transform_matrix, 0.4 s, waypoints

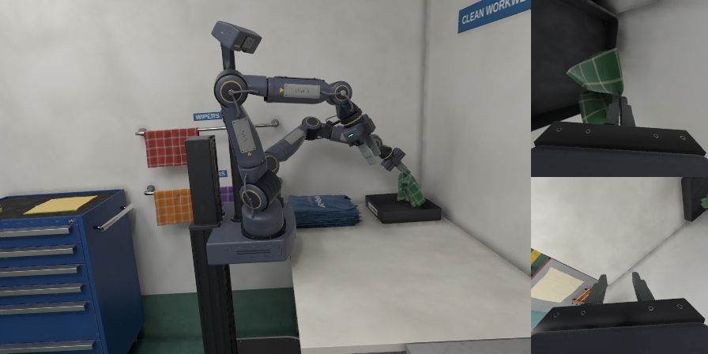R 420 -234 1221, 48 5 -87, 50 80 32, 45. L 753 387 1017, 71 0 -70, 70 6 71, 3. Base. Camera 119 -1312 1420, -3 97 -22, 100 2 -7
right matrix: -0.718 0.501 0.483 0.420 0.592 0.805 0.046 -0.234 -0.366 0.319 -0.874 1.221; gripper: 0.045
left matrix: -0.044 0.700 0.713 0.753 0.998 0.059 0.004 0.387 -0.040 0.712 -0.701 1.017; gripper: 0.003
base: 0.000 0.000 0.000

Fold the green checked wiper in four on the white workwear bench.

right matrix: -0.718 0.500 0.483 0.420 0.592 0.805 0.047 -0.234 -0.365 0.320 -0.874 1.221
left matrix: -0.164 0.730 0.664 0.744 0.977 0.212 0.009 0.346 -0.135 0.650 -0.748 1.045; gripper: 0.000
